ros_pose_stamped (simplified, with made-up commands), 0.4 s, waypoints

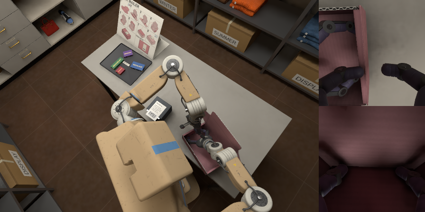R 325 102 17, -3 65 -76, -100 -3 0, 76, tips 0 -47 146, 0 46 146. L 325 135 68, 0 -2 -100, -4 100 -2, 23, tips 0 21 130, 0 -19 126. Base. Camera 85 -104 1125, 11 40 -91, 88 -46 -9
right_pose: {position: {x: 0.3247, y: 0.1020, z: 0.0175}, orientation: {x: -0.674, y: 0.652, z: 0.252, w: 0.240}}
right_gripper: {position: 0.0760}
right_thumb: {thumb_x: 0.0000, thumb_y: -0.0466, thumb_z: 0.1460}
right_index: {index_x: 0.0000, index_y: 0.0460, index_z: 0.1465}
left_pose: {position: {x: 0.3246, y: 0.1345, z: 0.0684}, orientation: {x: -0.019, y: 1.000, z: -0.008, w: 0.001}}
left_gripper: {position: 0.0234}
left_thumb: {thumb_x: 0.0000, thumb_y: 0.0214, thumb_z: 0.1299}
left_index: {index_x: 0.0000, index_y: -0.0186, index_z: 0.1258}
base: {forward: 0.0000, left: 0.0000, turn_left: 0.000}

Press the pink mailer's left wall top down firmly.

right_pose: {position: {x: 0.3246, y: 0.1022, z: 0.0091}, orientation: {x: -0.675, y: 0.654, z: 0.245, w: 0.238}}
right_gripper: {position: 0.0762}
right_thumb: {thumb_x: 0.0000, thumb_y: -0.0480, thumb_z: 0.1463}
right_index: {index_x: 0.0000, index_y: 0.0450, index_z: 0.1485}
left_pose: {position: {x: 0.3245, y: 0.1387, z: 0.0642}, orientation: {x: -0.020, y: 1.000, z: 0.000, w: -0.001}}
left_gripper: {position: 0.0325}
left_thumb: {thumb_x: 0.0000, thumb_y: 0.0215, thumb_z: 0.1299}
left_index: {index_x: 0.0000, index_y: -0.0273, index_z: 0.1386}
